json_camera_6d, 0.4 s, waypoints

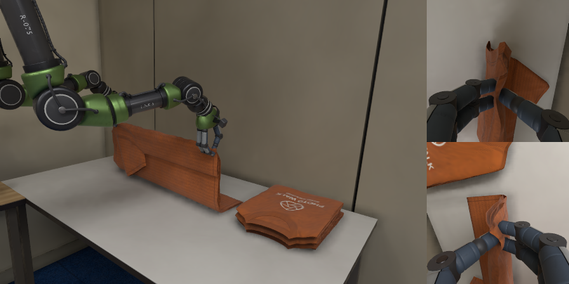R -5 30 1029, 11 92 39, -68 36 -64, 0, tips 0 -6 142, 12 9 144, -12 8 144. L -460 -88 1438, 11 91 39, 68 -36 64, 0, tips 0 8 143, 12 -9 144, -12 -9 144. Base. Camera 510, 4 -97 -24
{"right": {"position": [-0.005, 0.030, 1.029], "rotation": [0.728, 0.187, -0.660, -0.676, 0.356, -0.645], "gripper": 0.000, "thumb": [0.000, -0.006, 0.142], "index": [0.012, 0.009, 0.144], "middle": [-0.012, 0.008, 0.144]}, "left": {"position": [-0.460, -0.088, 1.438], "rotation": [-0.728, -0.193, 0.658, 0.676, -0.358, 0.644], "gripper": 0.000, "thumb": [0.000, 0.008, 0.143], "index": [0.012, -0.009, 0.144], "middle": [-0.012, -0.009, 0.144]}, "base": [0.000, 0.000, 0.000]}

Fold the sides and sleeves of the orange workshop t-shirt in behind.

{"right": {"position": [-0.026, 0.055, 1.012], "rotation": [0.727, 0.183, -0.662, -0.678, 0.345, -0.649], "gripper": 0.000, "thumb": [0.000, 0.017, 0.127], "index": [0.012, -0.010, 0.135], "middle": [-0.012, -0.010, 0.135]}, "left": {"position": [-0.482, -0.062, 1.421], "rotation": [-0.728, -0.191, 0.658, 0.678, -0.344, 0.650], "gripper": 0.000, "thumb": [0.000, -0.016, 0.128], "index": [0.012, 0.011, 0.135], "middle": [-0.012, 0.009, 0.135]}, "base": [0.000, 0.000, 0.000]}
